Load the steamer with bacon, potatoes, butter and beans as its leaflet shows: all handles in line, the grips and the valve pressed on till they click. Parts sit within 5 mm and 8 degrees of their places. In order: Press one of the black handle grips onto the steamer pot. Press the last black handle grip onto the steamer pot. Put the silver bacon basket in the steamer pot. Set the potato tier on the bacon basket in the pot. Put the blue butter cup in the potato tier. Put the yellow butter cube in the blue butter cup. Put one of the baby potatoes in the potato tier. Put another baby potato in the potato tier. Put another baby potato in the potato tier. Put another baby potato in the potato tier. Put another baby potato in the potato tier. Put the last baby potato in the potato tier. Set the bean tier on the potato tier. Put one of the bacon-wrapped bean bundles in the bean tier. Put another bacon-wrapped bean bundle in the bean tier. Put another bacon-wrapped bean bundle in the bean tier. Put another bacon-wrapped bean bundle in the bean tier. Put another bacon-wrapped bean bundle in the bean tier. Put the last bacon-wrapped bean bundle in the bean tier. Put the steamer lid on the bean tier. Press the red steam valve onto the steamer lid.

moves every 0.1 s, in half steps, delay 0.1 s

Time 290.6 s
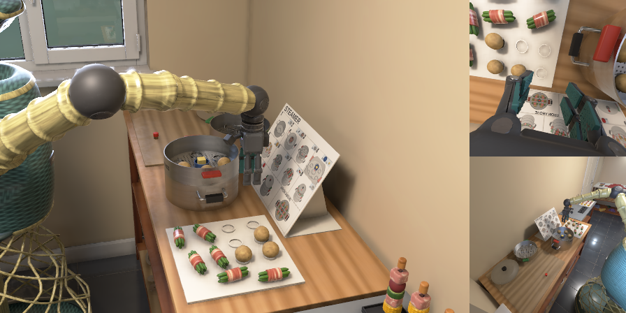C527 R518687585500600500483499598063e430596511

R535552417498478500500e506544460
R531564432498482500500e510544469
R520574451500486498500e511542477
R512566469500492498500e509534486
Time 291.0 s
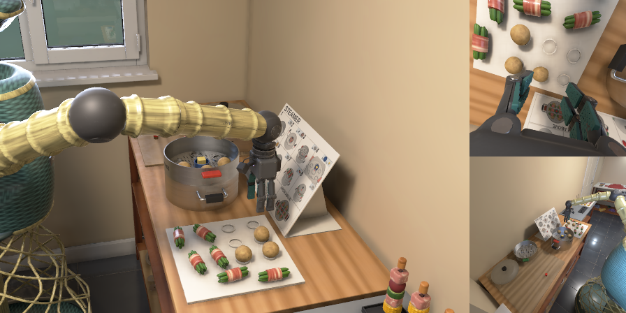C527 R525699568499600500468499595063e431606502

R505548487500496498500
R502526498
R498512500
R498504500
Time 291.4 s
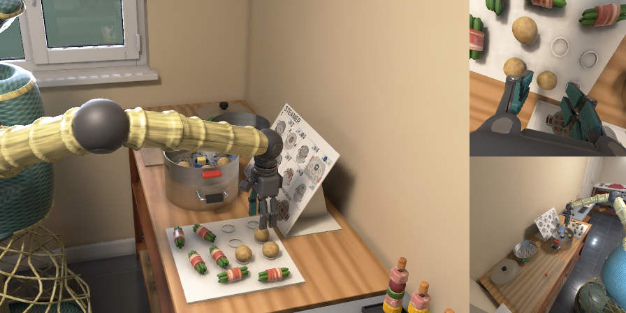C527 R526709565500600500465500594063e433611501

hold
R500500502
hold
hold
R502512500
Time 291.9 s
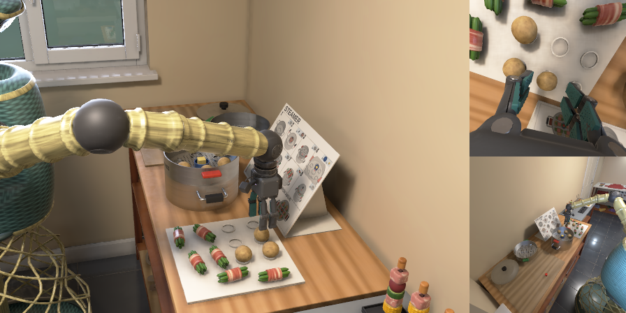C527 R526709565500600500465500594063e433611501

R502530500
R502546500
R502552500e515524503
R500544500e513522501
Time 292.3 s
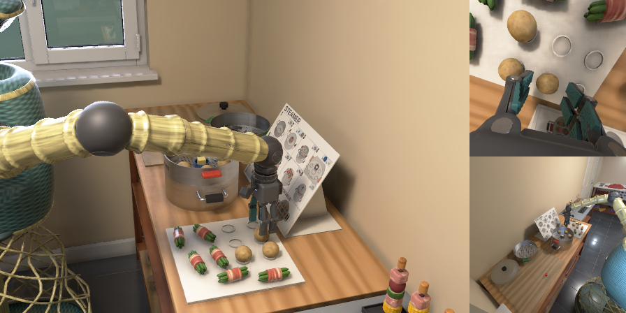C527 R526715565500600500465500594063e434613501

R498530502500500500500e508516500
R498514502
hold
hold
